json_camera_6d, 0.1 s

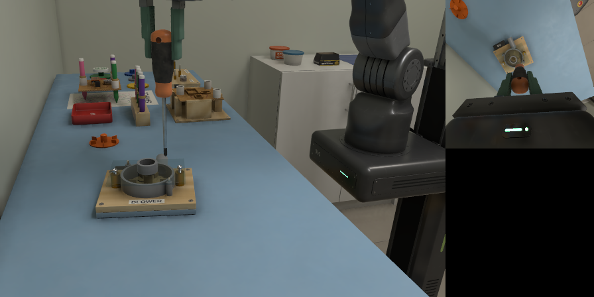R -90 -149 618, -3 93 37, 97 11 -20, 31. Base. Camera 1172, 3 -92 -38
{"arm": {"position": [-0.090, -0.149, 0.618], "rotation": [0.225, -0.358, 0.906, 0.974, 0.111, -0.198], "gripper": 0.031}, "base": [0.000, 0.000, 0.000]}

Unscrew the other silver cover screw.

{"arm": {"position": [-0.102, -0.150, 0.615], "rotation": [0.663, -0.261, 0.702, 0.748, 0.272, -0.605], "gripper": 0.021}, "base": [0.000, 0.000, 0.000]}
